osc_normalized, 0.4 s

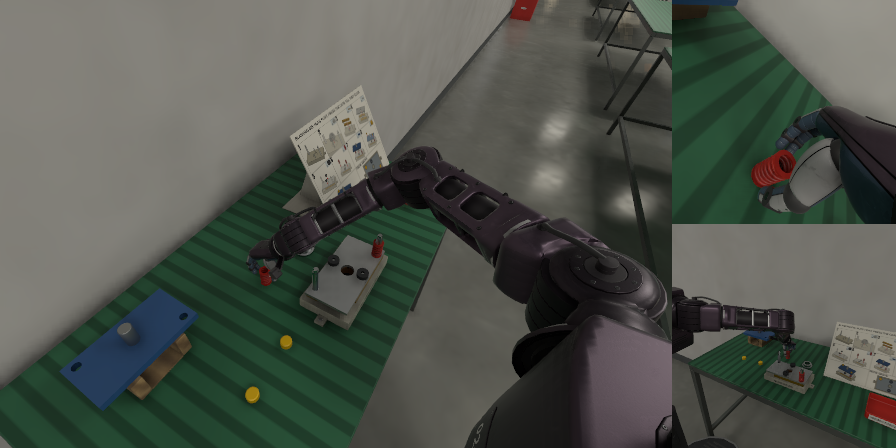R 575 -276 836, 1 0 -100, 100 -6 1, 41, tips 12 12 104, 20 66 105, 6 66 105, -9 33 54, -18 33 50. Base. Camera 231 115 1493, 28 -67 -69, -90 -43 5

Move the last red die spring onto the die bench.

[-0.008, -0.005, 0.144, 0.000, 0.000, 0.000, -0.01, 0.000, 0.000, 0.000, 0.000, 0.000, 0.000, 0.000, 0.000, 0.000, 0.000, 0.000, 0.000, 0.000, 0.000, 0.000, 0.000, 0.000, 0.000]
